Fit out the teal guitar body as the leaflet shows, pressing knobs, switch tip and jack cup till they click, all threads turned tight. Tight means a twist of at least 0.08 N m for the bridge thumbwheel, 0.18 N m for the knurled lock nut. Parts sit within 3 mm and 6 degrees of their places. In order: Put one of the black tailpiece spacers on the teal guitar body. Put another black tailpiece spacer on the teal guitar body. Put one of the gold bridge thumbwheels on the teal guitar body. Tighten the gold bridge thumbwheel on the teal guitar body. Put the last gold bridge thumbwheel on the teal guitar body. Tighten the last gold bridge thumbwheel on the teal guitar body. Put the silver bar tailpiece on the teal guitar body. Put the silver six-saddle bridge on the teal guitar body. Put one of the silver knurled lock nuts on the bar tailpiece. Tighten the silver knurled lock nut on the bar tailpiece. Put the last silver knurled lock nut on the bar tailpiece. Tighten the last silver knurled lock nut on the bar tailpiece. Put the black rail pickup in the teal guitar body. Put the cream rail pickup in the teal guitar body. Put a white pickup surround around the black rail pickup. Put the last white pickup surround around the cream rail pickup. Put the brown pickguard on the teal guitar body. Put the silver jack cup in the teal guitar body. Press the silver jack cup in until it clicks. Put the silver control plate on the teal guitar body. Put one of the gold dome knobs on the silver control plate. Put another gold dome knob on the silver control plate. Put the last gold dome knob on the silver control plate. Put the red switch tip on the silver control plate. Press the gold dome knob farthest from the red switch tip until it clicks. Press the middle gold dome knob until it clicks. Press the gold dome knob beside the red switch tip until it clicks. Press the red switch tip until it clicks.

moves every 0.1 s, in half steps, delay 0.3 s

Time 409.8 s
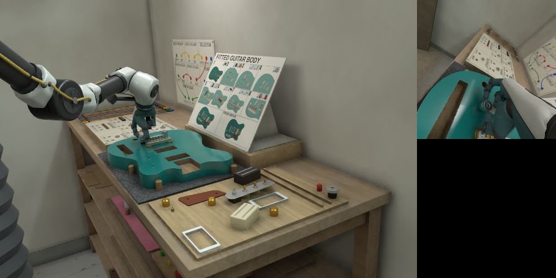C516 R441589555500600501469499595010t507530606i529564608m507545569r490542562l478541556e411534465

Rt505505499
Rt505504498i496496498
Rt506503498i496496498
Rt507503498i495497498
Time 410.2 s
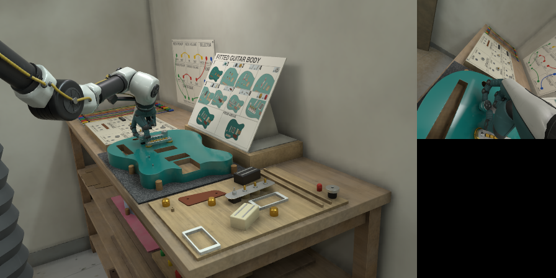C516 R441589555500600501469499595002t507535607i529559608m507545569r490542562l478541556e411534465

Rt508503497i495497497
Rt508504497i494496497
Rt508504497i495495497
Rt507504497i496494497
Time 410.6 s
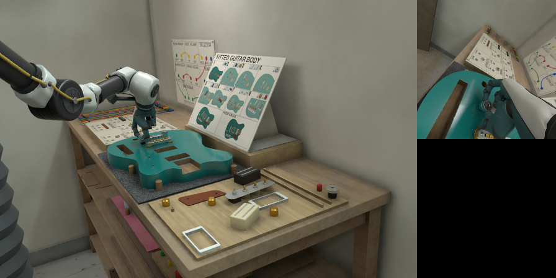C516 R441589555500600501469499595005t511533607i525561608m507545569r490542562l478541556e411534465

Rt506504497
Rt503498500i498501500
Rt502497500i499504500
Rt501497500
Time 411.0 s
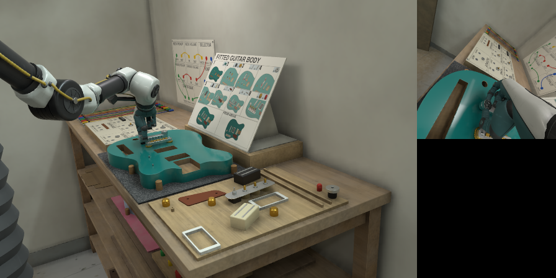C516 R441589555500600501469500595007t517532607i519563608m507545569r490542562l478541556e411534465

Rt497498499i504503499
Rt491500500i509500500
Rt487502500i512497500
Rt488503500i509495500
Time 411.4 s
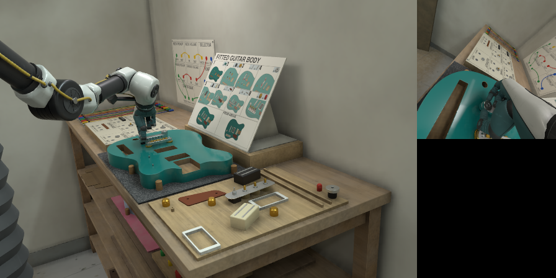C516 R441589555500600501469499595012t519529607i517566608m507545569r490542562l478541556e411534465

Rt495505499i504494499
Rt501507499i498493499
Rt505508499i496492498
Rt506506499i496494498
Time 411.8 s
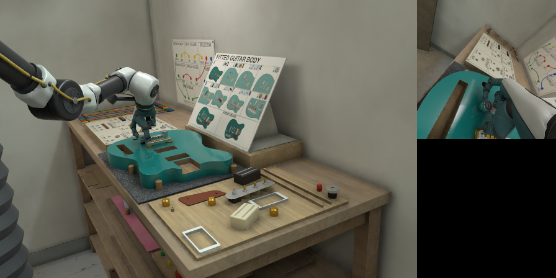C516 R441589555500600501469499595009t506530606i530563608m507545569r490542562l478541556e411534465

hold
Rt506504498i496496498
Rt506504498i495496498
Rt507504497i494497497
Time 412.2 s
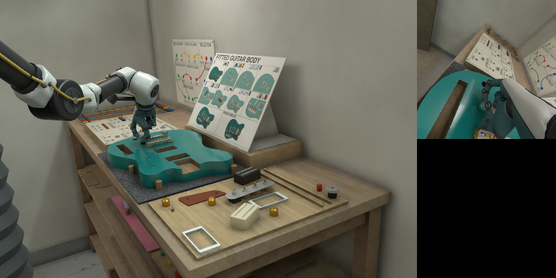C516 R441589555500600501469499595002t508534607i528559608m507545569r490542562l478541556e411534465

Rt508504497i494496497
Rt508504497i494495497
Rt508504497
Ri498494497
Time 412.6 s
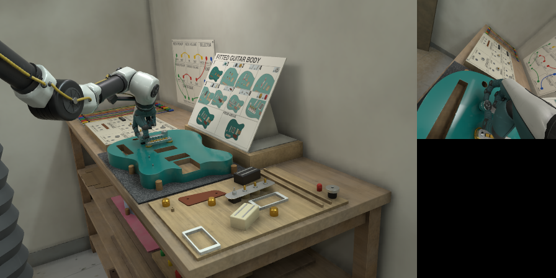C516 R441589555500600501469499595005t512533607i523562608m507545569r490542562l478541556e411534465

Rt503498499i498500499
Rt503497499i499503499
Rt502497500i499504500
Rt499498500i502503500
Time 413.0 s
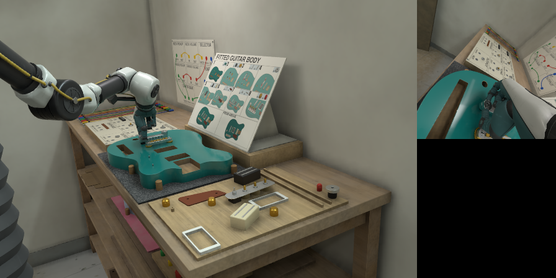C516 R441590555500600500469500595008t518531607i518563608m507545569r490542562l478541556e411534465

Rt493500500i507501500
Rt488501500i511498500
Rt487503500i511496500
Rt492504500i506495500
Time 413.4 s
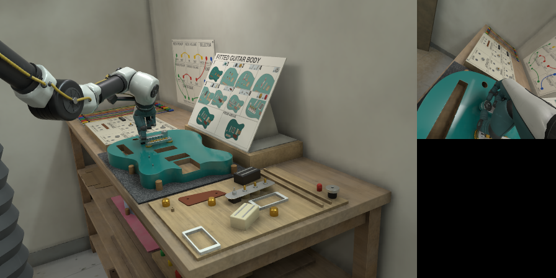C516 R441589556500600501469499595013t518528606i519567608m507545569r490542562l478541556e411534465

Rt499506499i500494499
Rt504508499i496492498
Rt505508498i495492497
Rt506505499i497495499
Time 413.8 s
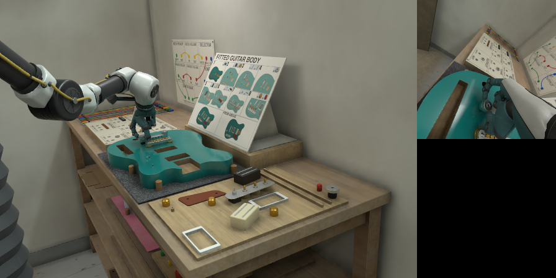C516 R441589555500600501469500595007t505531606i530562608m507545569r490542562l478541556e411534465

Ri497496498
Rt507504498i496496498
Rt507504497i495497497
Rt508504497i494497497
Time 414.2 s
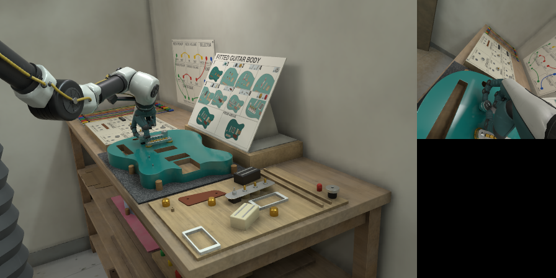C516 R441589555500600501469499595003t508534607i528559608m507545569r490542562l478541556e411534465

Rt508504497i494496497
Rt508504497i495494497
Ri496494497
Rt505505497
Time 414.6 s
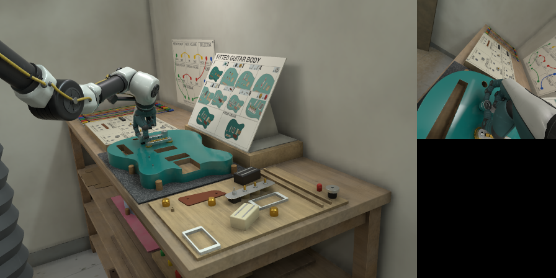C516 R441589555500600501469499595006t513533607i523563608m507545569r490542562l478541556e411534465

Rt502503498i500496498
Rt502500499i500501499
Rt501497499i499504500
Ri499504500
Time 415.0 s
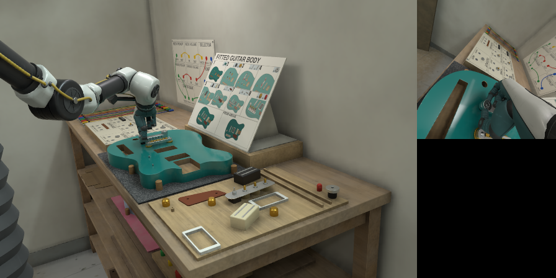C516 R441589555500600501469499595008t518531607i518563608m507545569r490542562l478541556e411534465

Ri500503500
hold
Rt499500500i501500500
Rt499500500i499500500
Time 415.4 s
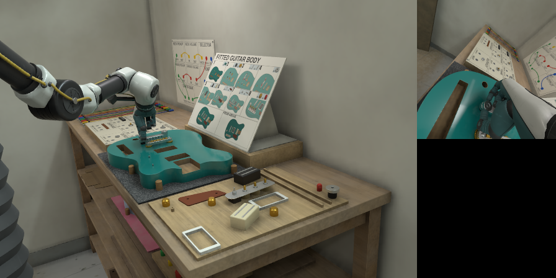C516 R441589555500600501469499595012t519528606i517567608m507545569r490542562l478541556e411534465

Rt499499500i499500500m500499502r500499501l500500501
Rt498498501m500499504r500500502l500500502
Rm500499504
Rt500505500i501495500m500499503r500499503l501498503
Rt500505500
hold
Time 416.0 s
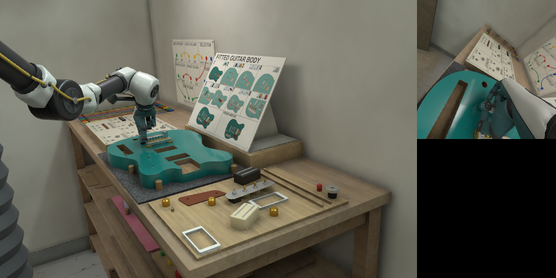C516 R441589555500600501469500595014t518527606i517567608m507544572r490541564l478541557e411534465

Rt500498500i499500500
Rt500500499i500498499m500500499r500500499l500500499
Rt501503498i501495498m500500497r500500497l500500497
Rt500504498l501500497
Rt500504498i501495498m500500497r500500497
Rt500504499m500500497r500500497l501501497
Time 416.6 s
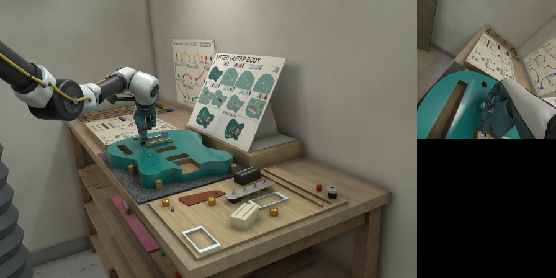C516 R441589555500600501469500595009t517529606i518563608m507543574r490540566l479539559e411534465

Rm500500497
Rm500500497r500500497l500500498
Rm500500497r499500497l500500498
hold
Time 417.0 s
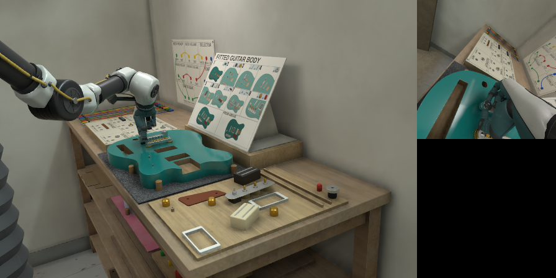C516 R441589555500600501469500595008t518530606i518563608m507544569r491540561l479539555e411534465

Rm500500497r500501497l500501498
hold
hold
Rm500501498r499501499l500501499
hold
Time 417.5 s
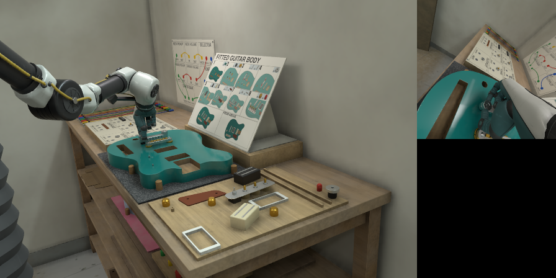C516 R441589555500600500469500595008t518530606i518563608m507544566r490540558l479540553e411534465

hold
Rr500502499l500501500
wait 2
Ri500498499m500500501r500499501l500499501
Rt500498500i500504500m500500502r500498502l500499502
Rt499497500i501505500m500500503r500499503
Rt496498500i505503500m500500503l501500502
Rt491500500i509499500r500500502
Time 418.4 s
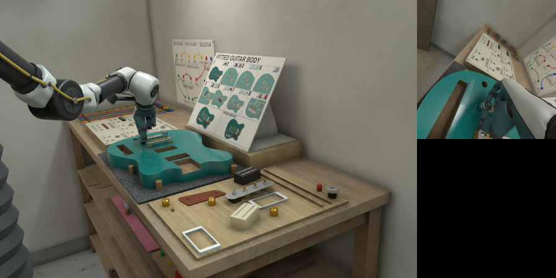C516 R441589555500600500469500595009t518530606i518564608m507545564r490542557l478541552e411534465

Rt488502500i511496500m500500502r500499502l501500502
Rt491504500i508495500
Rt497505500i503495500m500500502
Rt502507499i497493498r500500501
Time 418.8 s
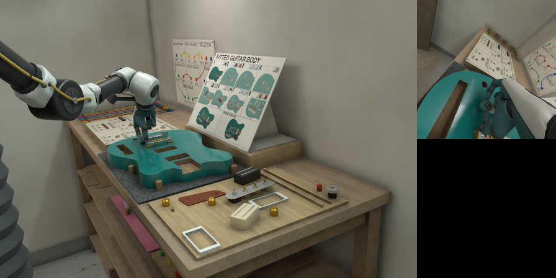C516 R441589555500600501469500595011t509529606i527565608m507544567r490541560l478541554e411534465

Rt505508498i495492497
Rt506506499i496494498l500499501
Rt505504499r500500501
Rt506504498i496496498
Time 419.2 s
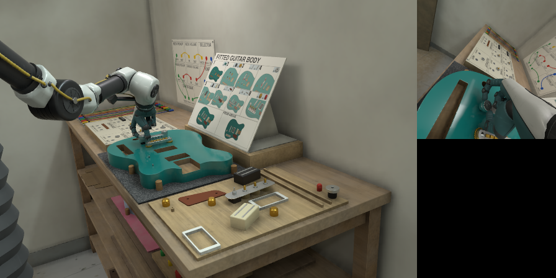C516 R441589555500600501469500595003t506534606i529559607m507544568r490541561l479541555e411534465

Rt507503498i495497498m500500501
Rt508503497i494497497
Rt508504497i494496497
Rt508504497i495495497
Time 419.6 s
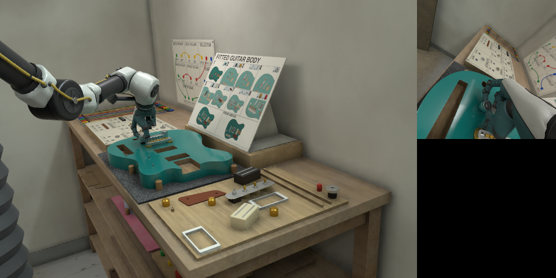C516 R441589555500600501469499595004t509533607i526560608m507544569r490541562l478540556e411534465

Rt507504497i496494497
hold
R496498500t503504497i500494497
Rt502501498i500499499
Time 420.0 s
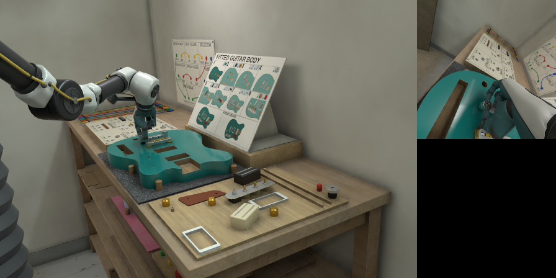C516 R441589555500600501469499595007t516532607i520563608m507544569r490541562l478540556e411534465

Rt502497499i500504500
Ri499505500
Rt500497500
hold
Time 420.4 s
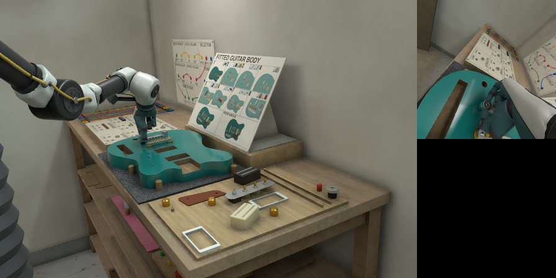C516 R441590555500600501469499595009t519530606i518564607m507544569r490541562l478540556e411534465

hold
Rt499500500i501500500
Ri500500501m500500501
Rt499499500i499500500m500499504r500500502l500500502
Rt499498500m500499505l501499503
Rr500500502
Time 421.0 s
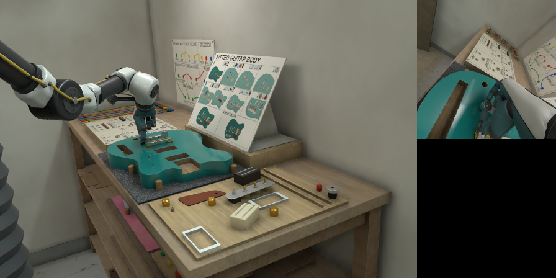C516 R441590556500600501469500595014t518527606i518568608m507544570r490541562l478540556e411534465

R497494497t499499500r500500502
R496490494l500500501
R496492494498500499500r500500502
hold
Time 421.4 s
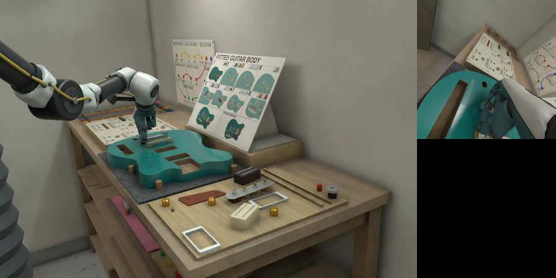C516 R441589555500600501469499595015t517526606i517568608m507543574r490541565l479539559e411534465

hold
hold
hold
hold
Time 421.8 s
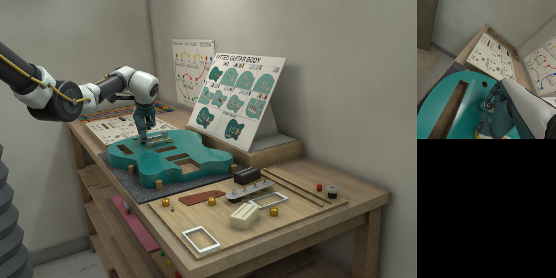C516 R441589555500600500469500595015t517526606i517568608m507543575r490541566l479539560e411535464

Rt501505500i501495500
hold
Rt500504500i500495500
Rt500502500i500501499
Ri500501499
Rt500497500i501498499
Rt500504498i501490497m500500498r500500498l500500499
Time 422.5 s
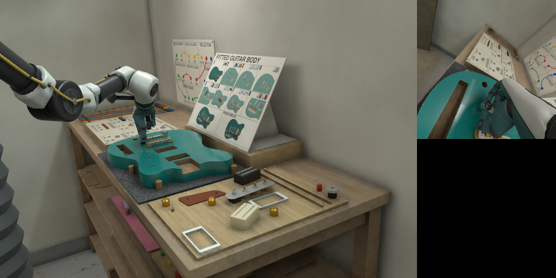C516 R441589555500600500469500595009t518530606i518565608m507543575r490541566l479539560e411535464

Rt501512494i503484493m500500497r500500497l501500497
Rt502518491i504480489m500500497
Rm500500497r500500497l501501497
R497496497500506500500t502518491i503480489m500500497r500500497l501500497
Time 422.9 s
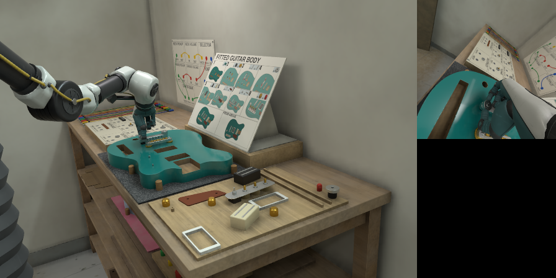C516 R441589555500600500469500595009t518530606i518565608m507543574r490541566l479539559e411535464

R499496497500516500500i504480489m500500497
R497498497502524501500m500500497r500500497l500500498
R497498497502528501500i502480488m500500497l500500498
R499498497500528500500
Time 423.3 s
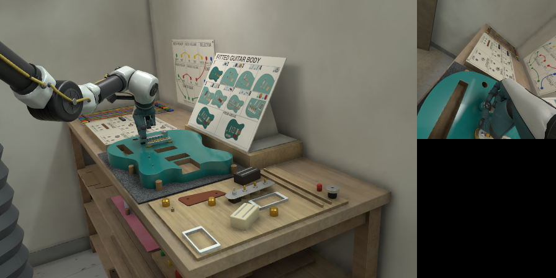C516 R441589555501600500470501595007t517532606i518564608m507544570r490541562l479540556e411535464

R499498497500528500500m500500497r500501497l500501498
R497498497500528500500
R497498497500528500500
R497498497498528499500t504518490m500501498r499501499l500501499
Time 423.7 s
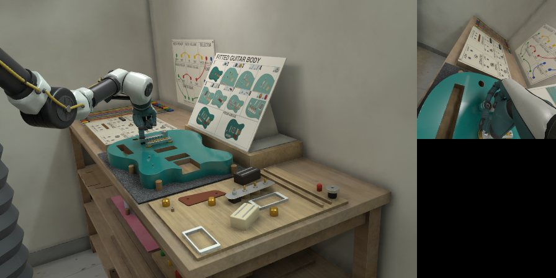C516 R441588555500600500491500600006t517532607i519563609m507544566r491540559l479539553e406539462

R497498497501528498500
R497498497500528500500
R497498497500528500500r500501499l500501500
R497498497500528500500
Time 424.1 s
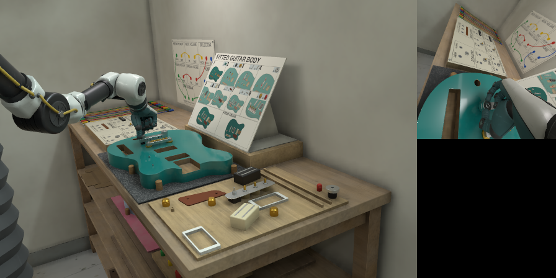C516 R441588555500600500509500600006t517532607i520563609m507544564r490541557l479541551e403540461

R497498497500528500500
R497498497500528500500
R497498497500528500500
R497498497500522500500
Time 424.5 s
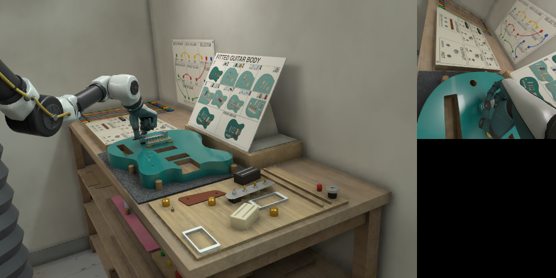C516 R441588555500600500528500596007t517532607i520563609m507545563r490543556l478542551e399541461

hold
hold
hold
Rt502509495i500489494
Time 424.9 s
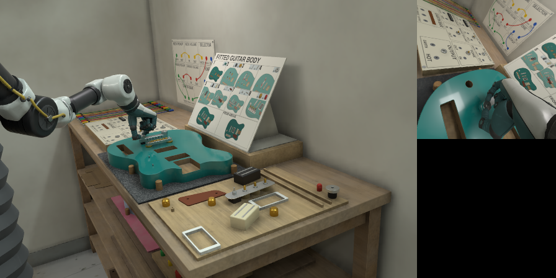C516 R441588555500600500547500589007t517532607i520563609m507545563r490543556l478542551e396541461

Rt499500500i500499500
Rt500498500i500502500
Rt500495501i501504500
hold
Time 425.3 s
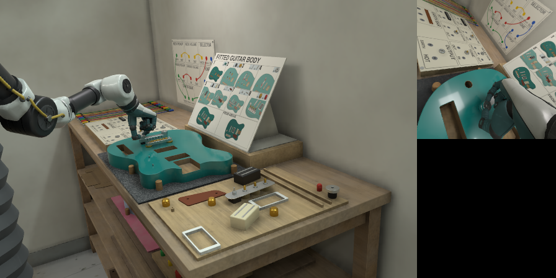C516 R441588555500600500547500588007t517532607i519563609m507545563r490543556l478542551e396541461

Rt500497500i500502500
hold
Rm500499503r500499502l500499502
R498496499501492498500i499500499m500499507r500499504
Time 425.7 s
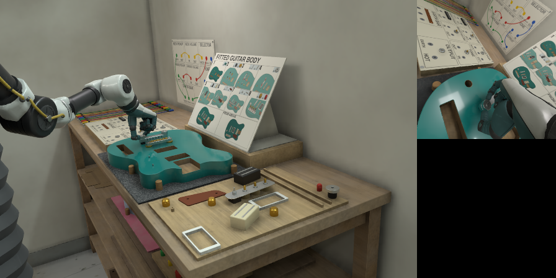C516 R441589554500600500547500588013t517527607i520567609m507545563r490543556l478542551e396541461

R498496499501478498500i498500499m500499508r500497505l501498506
R498496499500468500500m500500506r500499506l500499503
R498496499500464500500m500500505
R498496499500462500500r500501503l501499503
R497496501500462500500r500500502
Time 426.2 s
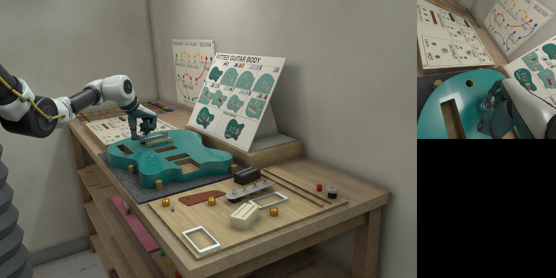C516 R441589555500600500540500591013t517527607i518568608m507543569r490541560l478541554e397542460

R498494499500464500500r500500502
R498496499500464500500l500500502
R498496499500464500500l500500501
R498496499500464500500
